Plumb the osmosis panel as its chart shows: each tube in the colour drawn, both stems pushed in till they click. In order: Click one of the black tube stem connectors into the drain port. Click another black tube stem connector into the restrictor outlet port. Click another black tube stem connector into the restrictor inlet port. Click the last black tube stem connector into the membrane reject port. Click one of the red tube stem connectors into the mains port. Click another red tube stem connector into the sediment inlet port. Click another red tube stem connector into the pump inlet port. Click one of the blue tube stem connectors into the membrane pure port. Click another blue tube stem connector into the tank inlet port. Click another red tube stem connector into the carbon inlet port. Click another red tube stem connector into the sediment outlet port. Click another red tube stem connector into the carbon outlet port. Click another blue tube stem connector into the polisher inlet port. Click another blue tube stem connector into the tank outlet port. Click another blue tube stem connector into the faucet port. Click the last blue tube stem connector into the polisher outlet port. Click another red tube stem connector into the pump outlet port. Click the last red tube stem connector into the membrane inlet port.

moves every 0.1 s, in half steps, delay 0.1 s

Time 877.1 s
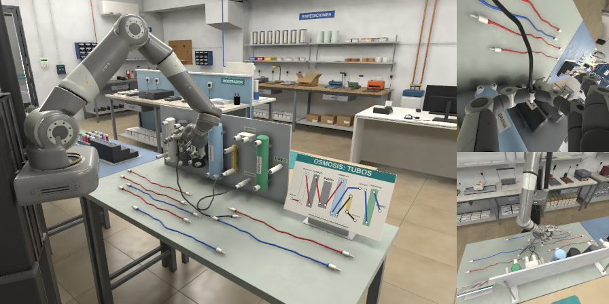C518 R456611588456568559428434522006t500483658i530595676m500512661r470594676e424491524

R610516478507530532500
R601520494508528526500
R589520510509524517500
R561512519507516508500
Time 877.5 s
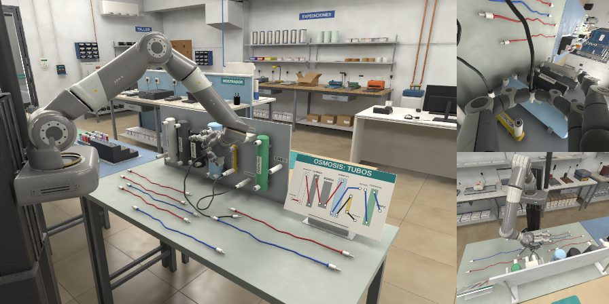C518 R480614583457555572453418534006t500483658i530595676m500512661r470594676e443506516

R535504520
R514500515
Rt500519487i500498501m500469477r500498501
Rt500516490i500494502m500473482r500493503
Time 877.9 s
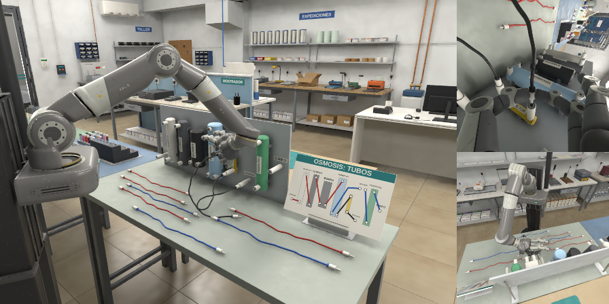C518 R489616587459551576459416535006t500483658i530595676m500512661r470594676e448513515

Rt500513492m500478486r500492503
Rt500511494m500482489r500497501
Ri500501500r500502499
R502500504500502500500i500503499r500505498
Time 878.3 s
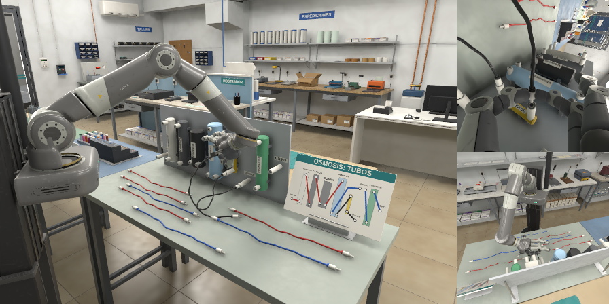C518 R489616587460551576459416535006t500483658i530589678m500512661r470588679e448512515

R506498510499504502500
R506498513i500503499r500503499
R507500511499500502500
R507500508
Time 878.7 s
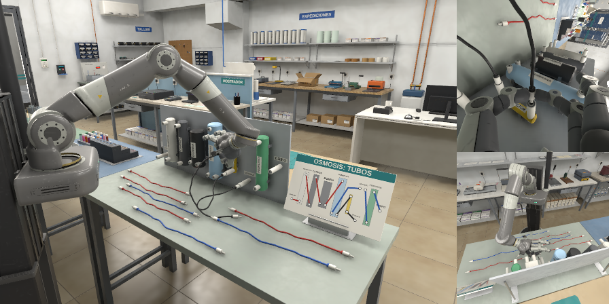C518 R490615589461551576460416536006t500483658i530592677m500512661r470592677e448513516

R506500506
R506500506
R506500506
R506500506
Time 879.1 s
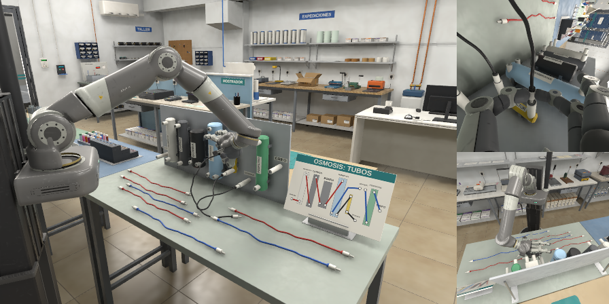C518 R492616590460551576460416536006t500483658i530594677m500512661r470593677e449515516

R507500508t500512493i500501499m500480488r500501499
R508500509t500514492m500477485
R509500512t500516490m500474482
R507500508t500518489m500471479r500501500
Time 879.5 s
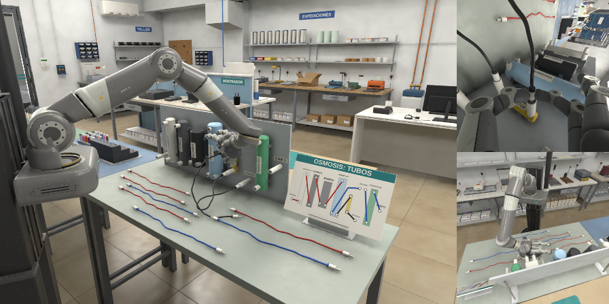C518 R493616591460551576460416536006t500483658i530594676m500512661r470594676e449516516

Rt500520487m500468476
Rt500522485m500465473
hold
hold
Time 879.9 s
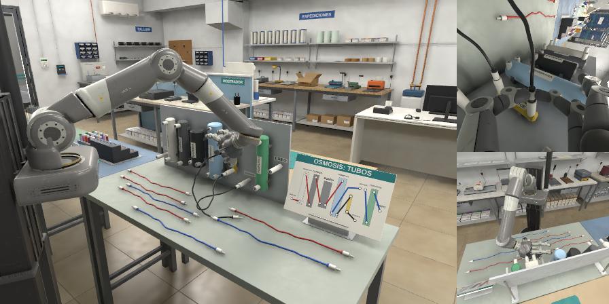C518 R493616592460551576460416536006t500483658i530595676m500512661r470595676e449516517

R508498509
R513498514
R515498518500502500500
R516498521
R516498521
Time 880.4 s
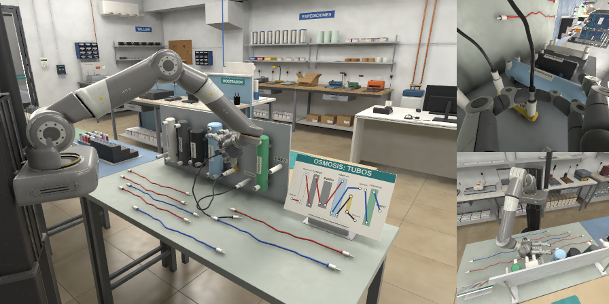C518 R493616592460551576461416536006t500483658i530595676m500512661r470595676e449517517

R513498517
hold
R515498518
hold
hold
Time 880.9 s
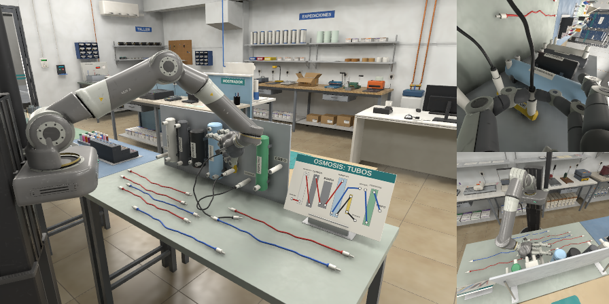C518 R494616593460551576460416536006t500483658i530595676m500512661r470595676e450518517

R511498513
R508500509
R506500506
R502500504
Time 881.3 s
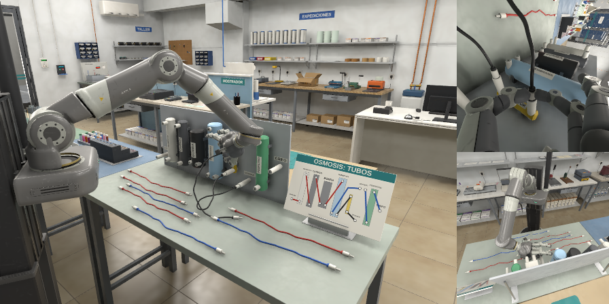C518 R494616593460551576461416536006t500483658i530595676m500512661r470595676e450517517

R500500500
R498500499
hold
R499500497t500519487i500498501m500469476r500498501
Rt500516490i500493503m500473481r500493503e496500507
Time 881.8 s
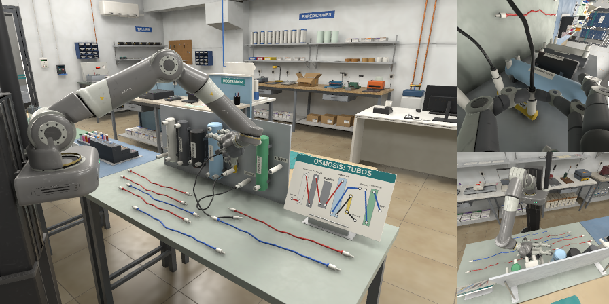C518 R494616593461551576460416536006t500483658i530595676m500512661r470595676e449516517

Rt500513492i500492503m500478485r500493503
Rt500514492i500497501m500477485r500497501
Rt500511493i500501500m500481488r500501499
Rt500504498m500493497r500502499
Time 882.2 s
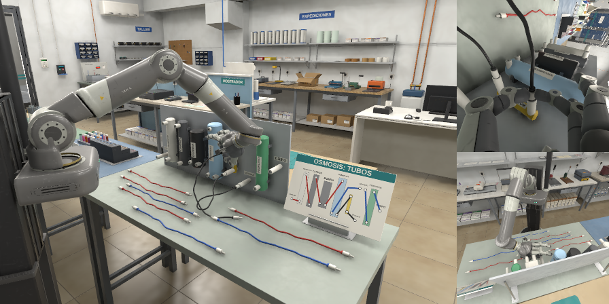C518 R494616593461551576460416536006t500483658i530588679m500512661r470589679e449516518

R499500502t500499500m500501500
Rt500498500m500502500
R498500499t500497500m500503500
R494498478t500496500m500503500
R490498453502500501500t500492500i500517492m500509499r500515493
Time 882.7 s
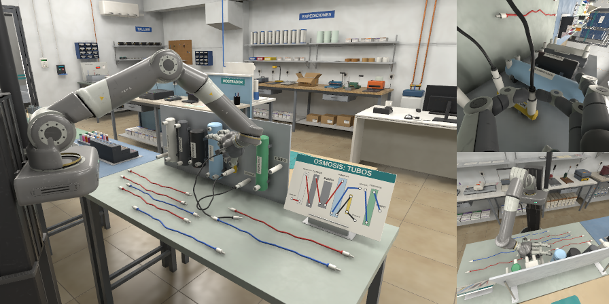C518 R494616592461551576461416536011t500481658i530591678m500515661r470591678e449516518

R497508422506498506500t500495500i500524487r500517491
R506524399509498512500t500498500i500522487m500504499r500522488
R516538393506508510500i500518487r500520487
R520542398500520504500i500512491r500516489
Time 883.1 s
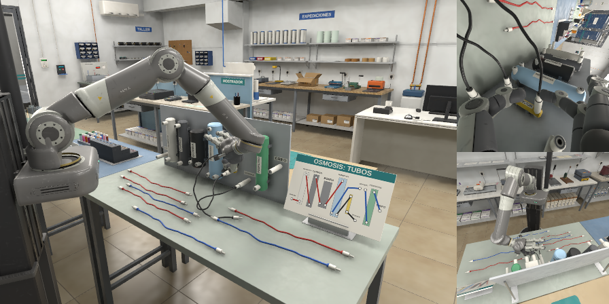C518 R493618577458547578464413533024t500475658i530611667m500523660r470608669e453516510

R519534412488532493500i500508493r500509492
R517528427477540484500
R516522440468540479500i500502498r500504496
R516520449463538481500i500503497r500503497
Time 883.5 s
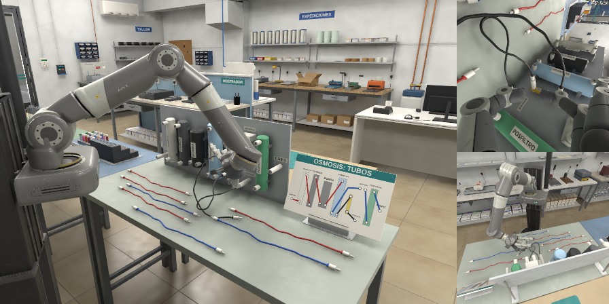C518 R498626557478554582470417547023t500476658i530621660m500522660r470620661e452511504

R516520456460536481500i500503497r500503497e437446556
R515522462459534483500i500505496r500503497e435458564
R515526470456534484500r500503497
R512532475455534485500i500505496r500506494
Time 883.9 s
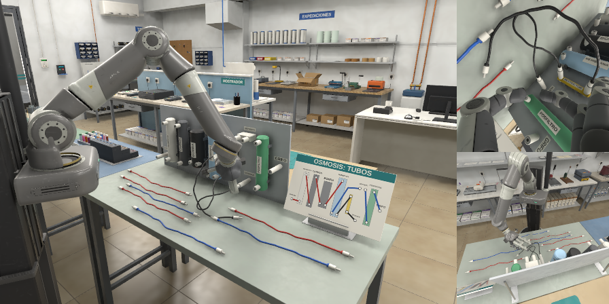C518 R502631546508575565477438575023t500476658i530620661m500522660r470618663e440500514

R509538480453532489500i500504496
R508542486452530491500i500502498
R508544493456528493500
R506546497460528493500
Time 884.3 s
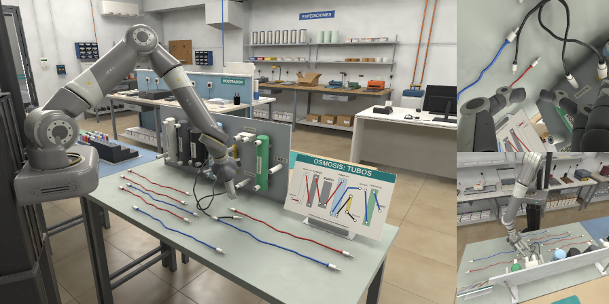C518 R505640540526591533493468594023t500476658i530625657m500522660r470619662e427499530

R508556498466524494500
R507574500474518497500
R504574500483512497500
R502556501
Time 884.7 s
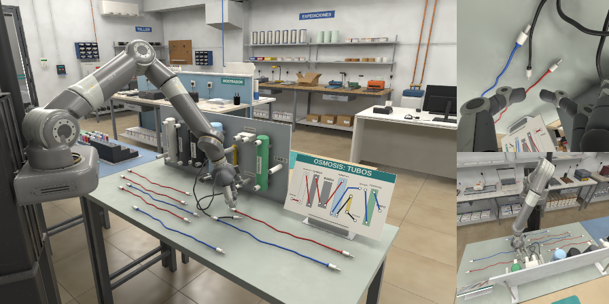C518 R506653538532595505510492599023t500476658i530625657m500522660r470619662e421512546

R500532500i500497503
R498518499i500493507
Ri500490510
Ri500488511
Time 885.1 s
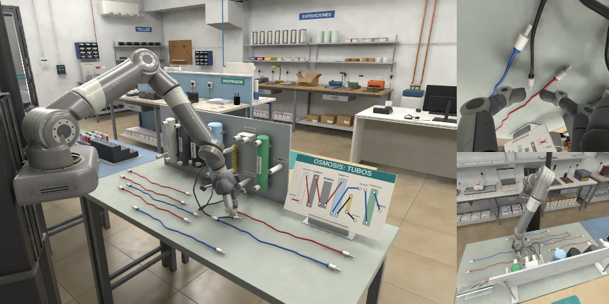C518 R507660538533594503512492599023t500476658i530632649m500522660r470619662e424518547

Ri500488511
R497516501i500486512
R496530500490500501500i500485513
R494542499488498500500i500484514
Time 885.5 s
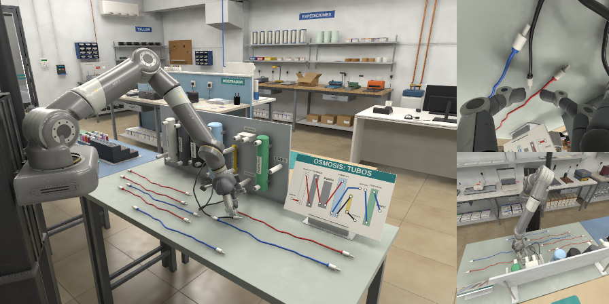C518 R507660538533594504512491599023t500476658i530631651m500522660r470619662e425517546

R496552500487498499500i500482515e489556535
R497550498486498501500i500481516e484558539
R496536500i500482515e484544532
R496522500i500486511e484528523
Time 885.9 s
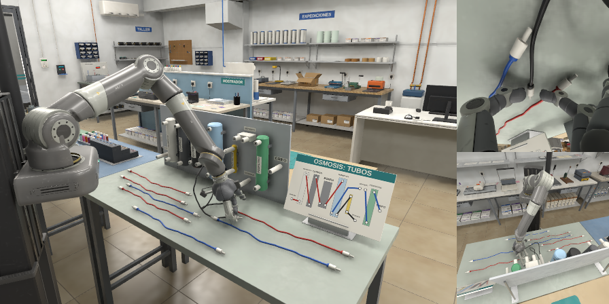C518 R507668538533594502511494599023t500476658i530624657m500522660r470619662e426524549

Ri500492506e484520519
Ri500495504
Ri500496503
Ri500497503
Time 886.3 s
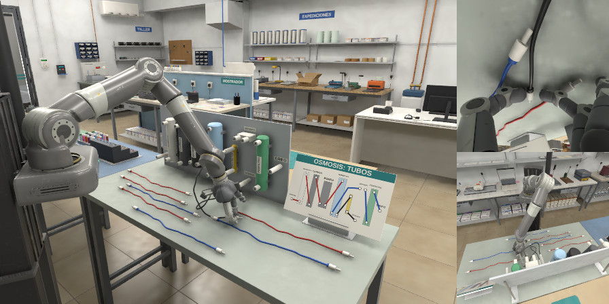C518 R507669538533594502511494599022t500476658i530619661m500522660r470619662e426525549

Ri500498502
Ri500499501
Rt500501501i500501499m500498501
Rt500504501i500503497m500496501
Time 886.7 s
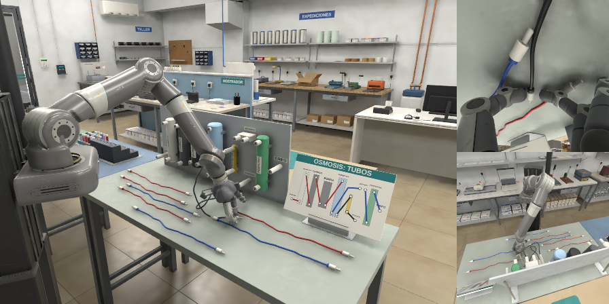C518 R507669538533594501511495599022t500477657i530621660m500522660r470619662e426525550

Ri500503497m500495501
Rt500503501m500495500
Rt500503501m500495500
Rm500495500
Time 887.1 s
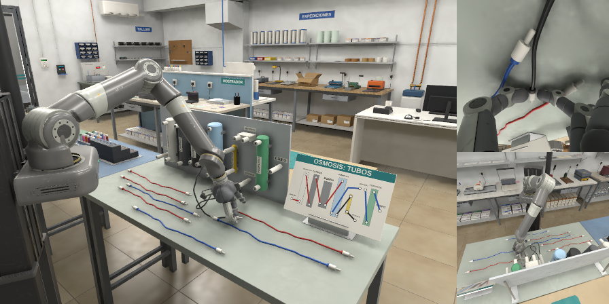C518 R507669538533594499511497599013t500480657i530625656m500517660r470619662e425526551

Rt500498501m500499500
Rt500502499i500497503m500494497r500504496
Rt500507496i500493506m500486492r500501499
Rt500512494m500480487r500497502
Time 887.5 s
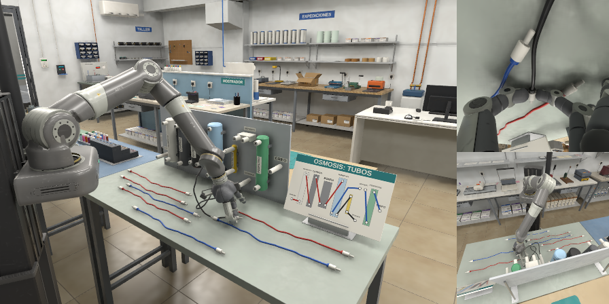C518 R507670538533594499511497599010t500481657i530626656m500514660r470619662e424527551

Rm500481488r500495504
Rt500513494i500493506m500480488r500495504
Ri500493506r500497502
hold
Rr500498501
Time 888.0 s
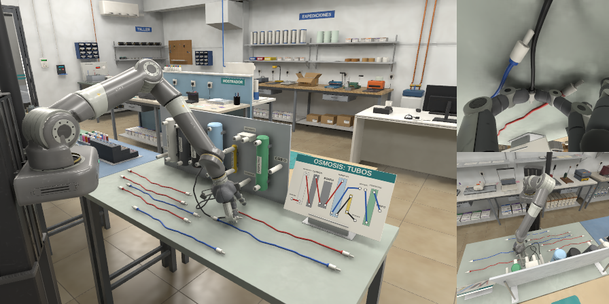C518 R507670538533594500511496599007t500482656i530625657m500512659r470610669e425526550

R496508502t500514493i500493506m500478486r500497502
R496490502t500520489m500470478r500496502
R496468502t500521488m500469477r500496502
R498432503498498499500i500492506m500468476
R498402503498496499500t500517490i500492506m500471480r500494503
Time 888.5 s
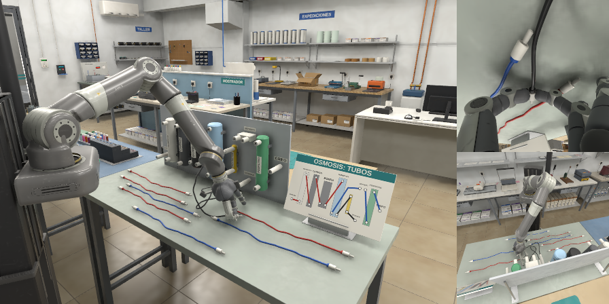C518 R506667538533595499511497599007t500483657i530619662m500513660r470605672e423524551

R496388507499490502500t500514492i500492506m500475484r500493504
R496388511499484502500t500516491i500492505m500473482
R495388516499480502500t500518489i500492505m500470479
R494388518496480502500t500520487i500492505m500467475r500499500
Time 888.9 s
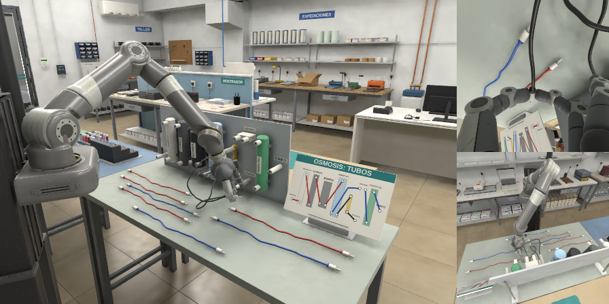C518 R506643540533594502504497600006t500483657i530610668m500513660r470598675e413509549

R490390524496478502500t500521486i500492505m500466474
R488392532496474502500i500492504
R484396539496474502500r500498500
R479400548496474502500
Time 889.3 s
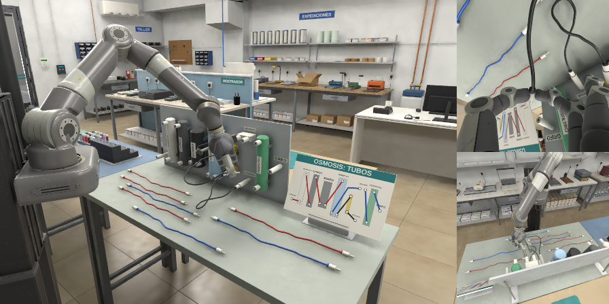C518 R503619545531595505486499599006t500483657i530600674m500513660r470597676e402496544

R470416564494472499500i500497501r500498501
R460434576492470498500
R450472586492470498500
R444514588490472497500
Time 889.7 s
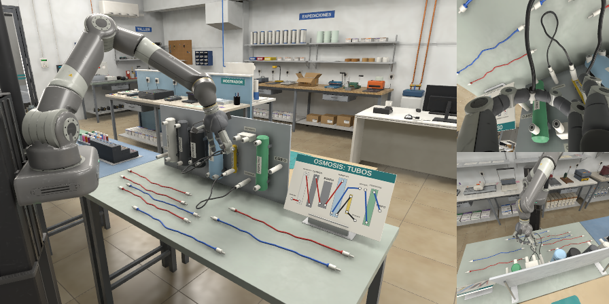C518 R497601558530595508465504594006t500483657i530595676m500513660r470595676e389488542

R443552578490472494500i500499501m500467474
R447574564488472493500t500518489i500496502m500471479r500497501
R451586552489472491500t500514492i500495502m500475484r500496501
R457592547492474491500t500512493i500497501m500479487
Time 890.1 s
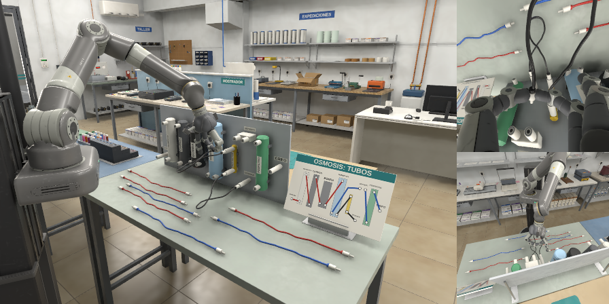C518 R485610575532594506446513583006t500483657i530594677m500513660r470594677e380494549

R459596543492476491500t500515492i500500499m500475484r500501500
R462598541492476491500t500517490i500502499m500472481e494546534
R467598541493478492500t500519488i500503499m500469478r500502499e502548532
R473598542496480491500t500521486m500467474r500501499e504556533
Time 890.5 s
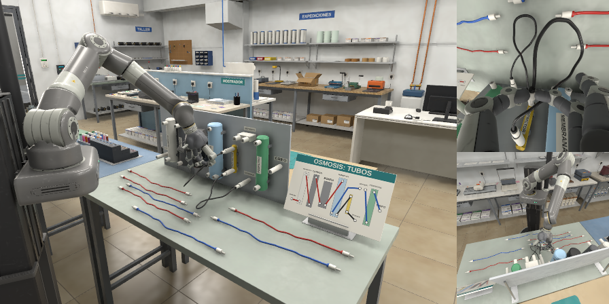C518 R476631585538592506433523570006t500483657i530592677m500512660r470593677e377504557

R483592545497486494500t500522485m500465472e506564534
R495580548498492496500
R506552541m500465473r500501500
R512526530
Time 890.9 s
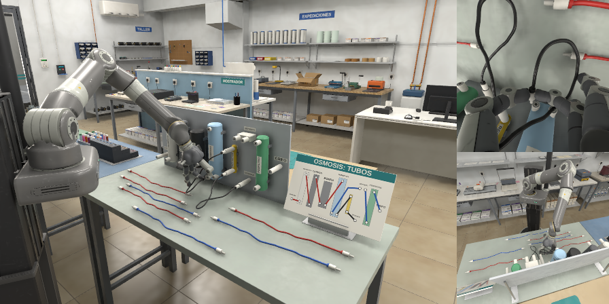C518 R472651595542591507427529562006t500483657i530594677m500512660r470594676e377519565

R511508518t500522486m500466474
Rt500519488i500497501m500470478r500497501
Rt500516491i500493503m500474483r500493503
Rt500513493m500479487r500493503
